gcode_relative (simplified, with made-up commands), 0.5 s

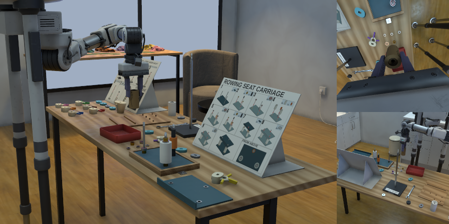R 486 -180 213, 0 0 -100, -100 2 0, 40. Base. Camera -299 -1731 539, 51 83 -23, 85 -52 0

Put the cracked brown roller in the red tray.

G91 G1 X21.6 Y83.1 Z-37.1 A0.0 B0.0 C0.0 S30.1
